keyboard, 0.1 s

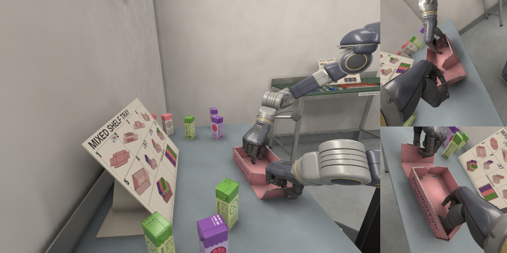R 235 396 606, 0 100 0, -76 0 -65, 17, tips 15 25 124, 15 70 125, 7 43 74, -10 40 66, -21 39 60. L 241 385 416, -3 99 14, 22 15 -96, 0, tips 17 -33 107, 20 -48 106, 6 -45 63, -10 -42 57, -22 -42 51. Base. Camera 1293, -3 37 93, 100 7 0

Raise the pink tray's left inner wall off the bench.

R> z2 L> r2 k1 ring -1 -1 -1
